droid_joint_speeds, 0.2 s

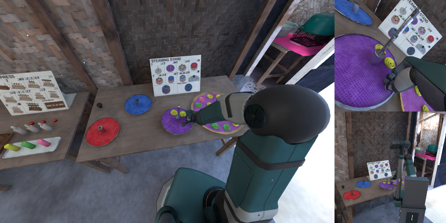R joints -30 20 133 -9 0, 444 241 48, -1 0 -100, 87 50 -1, 0, tips 10 36 125, 21 47 125, 4 49 125. Torso joints 565. Base. Head 24 53. Camera 6 202 709, 55 25 -80, 41 -91 0

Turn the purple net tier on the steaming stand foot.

[0.04, 0.17, -0.29, 0.10, -0.01, 1.00, 0.002, 0.010, -0.006, -0.005, -0.006, -0.005, 0.005, -0.001, -0.003, 0.000, 0.000, 0.000, 0.00, 0.00, 0.00]
